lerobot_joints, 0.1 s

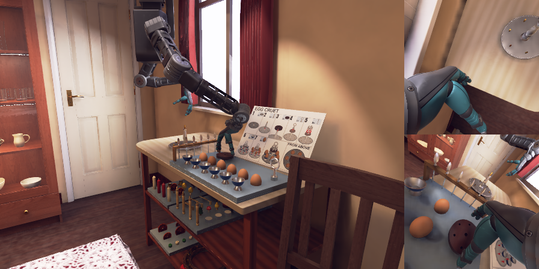R joints 21 50 -48 60 97 -78 -129, 366 -419 67, -1 -1 -100, -47 89 0, 96, tips 15 -12 123, 24 106 124, 6 106 125, -10 40 66. L joints -39 19 -7 138 9 -104 12, 143 241 203, -70 11 -71, -71 5 70, 96, tips 15 12 123, 21 -106 124, 4 -106 125, -13 -107 122. Torso joints 634. Base. Camera 163 -1738 436, 7 98 -21, 100 -7 -1
{"right_j1.pos": 21.4, "right_j2.pos": 50.1, "right_j3.pos": -47.5, "right_j4.pos": 59.6, "right_j5.pos": 96.7, "right_j6.pos": -78.3, "right_j7.pos": -129.2, "right_grip.pos": 100, "right_thumb_x.pos": 14.8, "right_thumb_y.pos": -12.2, "right_thumb_z.pos": 123.0, "right_index_x.pos": 23.6, "right_index_y.pos": 105.9, "right_index_z.pos": 124.2, "right_middle_x.pos": 5.9, "right_middle_y.pos": 106.0, "right_middle_z.pos": 125.4, "right_ring_x.pos": -9.8, "right_ring_y.pos": 40.0, "right_ring_z.pos": 66.1, "left_j1.pos": -39.0, "left_j2.pos": 18.6, "left_j3.pos": -7.2, "left_j4.pos": 137.9, "left_j5.pos": 9.1, "left_j6.pos": -104.2, "left_j7.pos": 12.2, "left_grip.pos": 100, "left_thumb_x.pos": 15.1, "left_thumb_y.pos": 12.0, "left_thumb_z.pos": 123.1, "left_index_x.pos": 21.1, "left_index_y.pos": -105.7, "left_index_z.pos": 124.2, "left_middle_x.pos": 4.0, "left_middle_y.pos": -106.2, "left_middle_z.pos": 125.3, "left_ring_x.pos": -12.5, "left_ring_y.pos": -106.9, "left_ring_z.pos": 121.6, "t1.pos": 633.7, "forward.pos": 0.0, "left.pos": 0.0, "turn_left.pos": 0.0}

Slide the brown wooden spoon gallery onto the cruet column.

{"right_j1.pos": 21.7, "right_j2.pos": 48.6, "right_j3.pos": -47.7, "right_j4.pos": 57.1, "right_j5.pos": 96.2, "right_j6.pos": -78.0, "right_j7.pos": -130.6, "right_grip.pos": 100, "right_thumb_x.pos": 14.8, "right_thumb_y.pos": -12.4, "right_thumb_z.pos": 123.2, "right_index_x.pos": 23.5, "right_index_y.pos": 106.0, "right_index_z.pos": 124.6, "right_middle_x.pos": 5.9, "right_middle_y.pos": 106.2, "right_middle_z.pos": 125.3, "right_ring_x.pos": -9.8, "right_ring_y.pos": 40.2, "right_ring_z.pos": 65.7, "left_j1.pos": -39.0, "left_j2.pos": 18.6, "left_j3.pos": -7.1, "left_j4.pos": 137.9, "left_j5.pos": 9.2, "left_j6.pos": -104.1, "left_j7.pos": 12.2, "left_grip.pos": 100, "left_thumb_x.pos": 15.0, "left_thumb_y.pos": 11.9, "left_thumb_z.pos": 123.1, "left_index_x.pos": 21.1, "left_index_y.pos": -105.6, "left_index_z.pos": 124.2, "left_middle_x.pos": 4.0, "left_middle_y.pos": -106.2, "left_middle_z.pos": 125.3, "left_ring_x.pos": -12.6, "left_ring_y.pos": -106.9, "left_ring_z.pos": 121.5, "t1.pos": 633.7, "forward.pos": 0.0, "left.pos": 0.0, "turn_left.pos": 0.0}
